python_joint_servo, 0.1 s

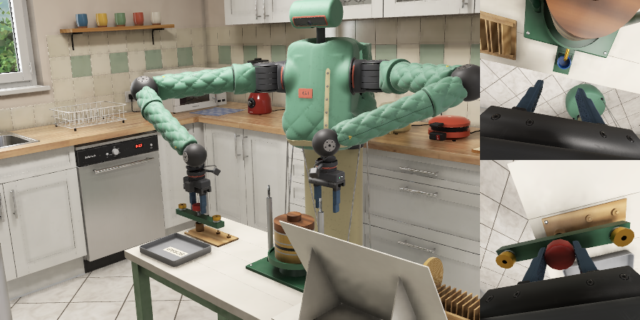R joints 90 59 -116 115 78 -67 -97, 659 -323 95, 0 0 -100, 42 91 0, 47. L joints 95 44 -111 106 88 -72 36, 756 197 183, -1 0 -100, -42 -91 0, 60. Torso joints 740. Base. Camera 2415 626 762, -89 -39 -24, -39 92 -5
right.servo_j([1.573, 1.031, -2.022, 2.006, 1.362, -1.162, -1.686])
right.gripper.move(0.047)
left.servo_j([1.655, 0.772, -1.933, 1.842, 1.542, -1.262, 0.635])
left.gripper.move(0.060)
torso.move(0.740)
base.move(0.000, 0.000, 0.000)

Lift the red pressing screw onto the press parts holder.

right.servo_j([1.568, 1.031, -2.021, 2.004, 1.359, -1.160, -1.686])
right.gripper.move(0.030)
